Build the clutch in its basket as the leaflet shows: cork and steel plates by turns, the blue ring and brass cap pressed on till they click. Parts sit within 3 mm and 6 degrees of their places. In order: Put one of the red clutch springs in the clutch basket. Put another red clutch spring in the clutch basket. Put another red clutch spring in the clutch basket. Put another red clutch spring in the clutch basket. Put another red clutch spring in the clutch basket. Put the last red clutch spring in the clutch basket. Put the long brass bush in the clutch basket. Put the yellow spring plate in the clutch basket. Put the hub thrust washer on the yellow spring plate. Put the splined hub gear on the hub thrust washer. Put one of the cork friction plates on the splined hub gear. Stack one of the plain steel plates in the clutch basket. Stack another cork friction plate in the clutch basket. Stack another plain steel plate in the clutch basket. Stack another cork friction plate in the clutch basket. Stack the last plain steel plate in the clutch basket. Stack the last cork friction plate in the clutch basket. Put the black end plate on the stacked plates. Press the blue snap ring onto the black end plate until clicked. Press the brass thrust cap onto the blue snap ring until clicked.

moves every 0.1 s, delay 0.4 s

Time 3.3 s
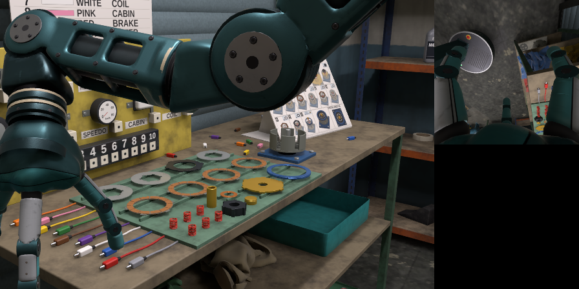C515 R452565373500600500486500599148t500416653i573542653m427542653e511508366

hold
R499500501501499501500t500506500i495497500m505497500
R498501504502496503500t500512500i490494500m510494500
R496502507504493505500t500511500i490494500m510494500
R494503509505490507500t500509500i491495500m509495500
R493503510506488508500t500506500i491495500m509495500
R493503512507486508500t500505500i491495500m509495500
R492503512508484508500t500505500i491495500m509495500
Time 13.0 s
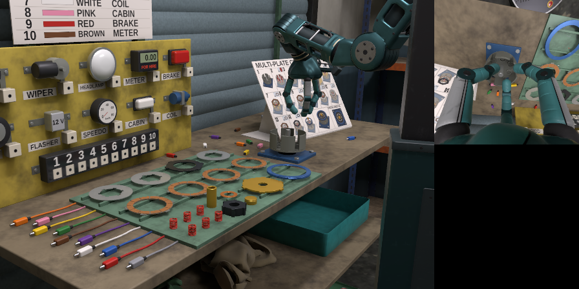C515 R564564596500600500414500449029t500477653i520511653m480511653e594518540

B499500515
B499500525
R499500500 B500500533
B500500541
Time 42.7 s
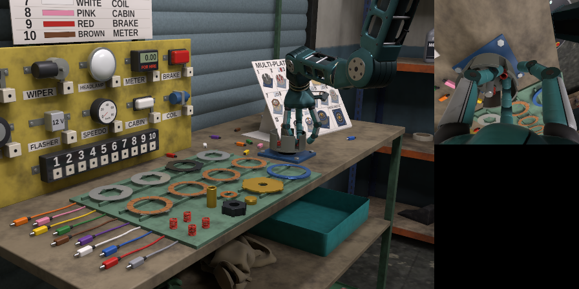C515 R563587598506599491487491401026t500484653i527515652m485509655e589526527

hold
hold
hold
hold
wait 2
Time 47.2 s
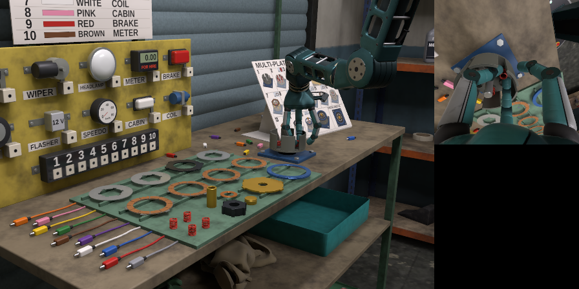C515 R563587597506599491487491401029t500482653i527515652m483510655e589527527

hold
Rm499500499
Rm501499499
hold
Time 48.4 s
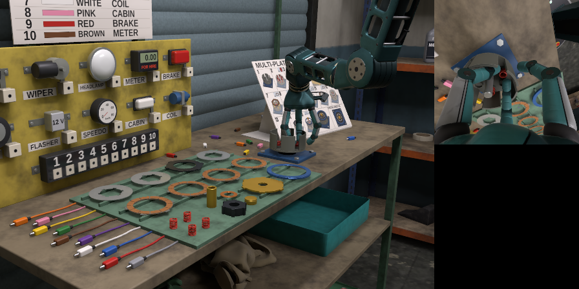C515 R563587597506599490487491401033t500478652i527515652m481511653e589527527

R491481487499498500500
R485488476499496499500
R479491467500494499500
R475494459500493500500
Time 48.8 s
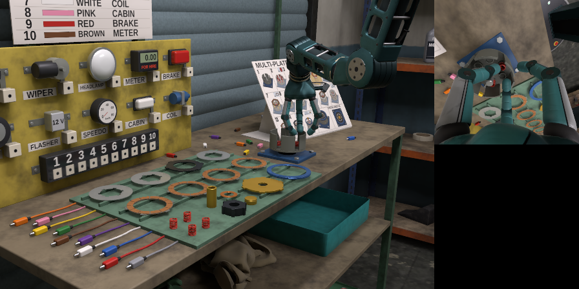C515 R563578597505599491487492401033t500478652i527515652m481511653e589527527

R472497454500492500500
R470500452500491500500
R470501452500490500500
R470501452500489500500
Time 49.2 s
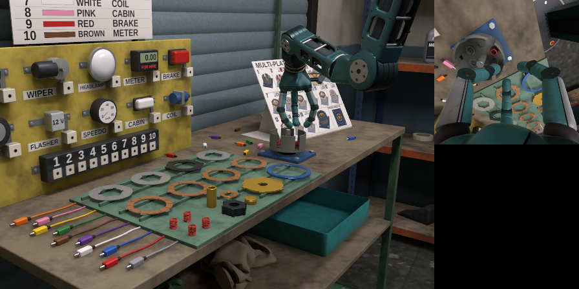C515 R556572587507599491493492401033t500478652i527515652m481511653e589528520

R470502452500489500500
R469503452499489501500
R470504452499490501500
R470504452499490500500
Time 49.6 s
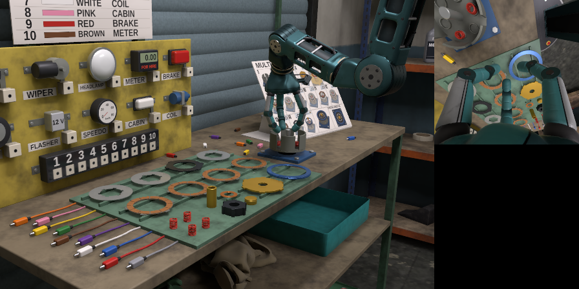C515 R544571567508599493507493400033t500478652i527515652m481511653e591529513

R469504452500489500500
R469505452500489501500
R469505452499489501500
R470505452499490500500
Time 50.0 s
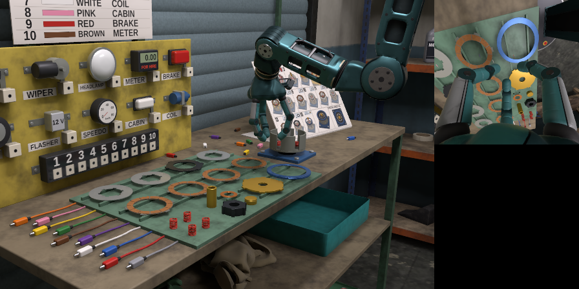C515 R531573547509599495522493403033t500478652i527515652m481511653e590529509

R470505452500490500500
R469506452500491501500
R469506452499491501500
R470507452499492500500
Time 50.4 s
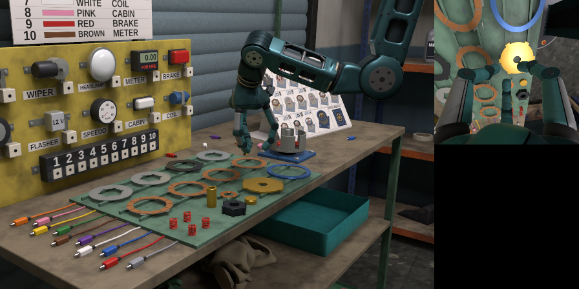C515 R519575527509600497537494407033t500478652i527515652m481511653e583528506

R470507452500492500500
R470508452500493501500
R470509452500493501500
R473511456500494501500
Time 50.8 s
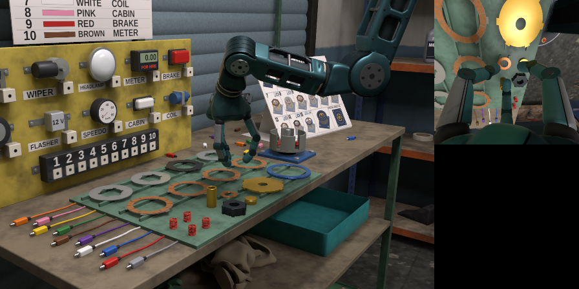C515 R506577507510600499549494413033t500478652i527515652m481511653e573525501

R477512463500495501500
R484513474499497501500
R490511484499498501500
R496508493
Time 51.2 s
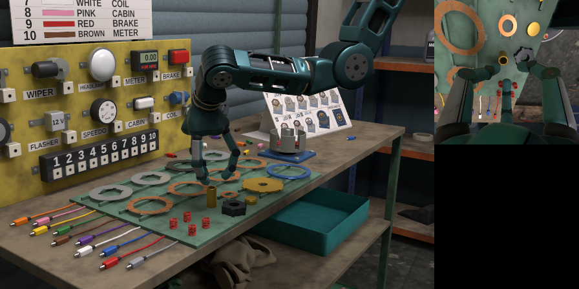C515 R494581488510600501558495419033t500478652i527515652m481511653e560519492

R498505498
hold
hold
hold
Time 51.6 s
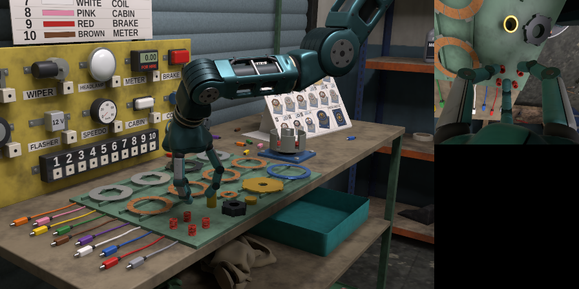C515 R488586478509600501561495421033t500478652i527515652m481511653e553514487

hold
hold
R500502499t500499500i496498500m499501500
R500505498
R500508498i496498500
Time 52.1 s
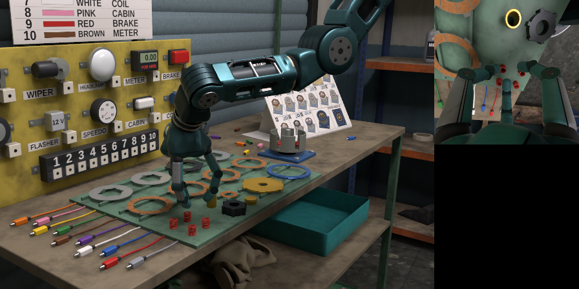C515 R487587478509600501561495421033t500478652i527515652m481511653e553514487

R500510499i496498500
R500511499
R500511500
R500509500
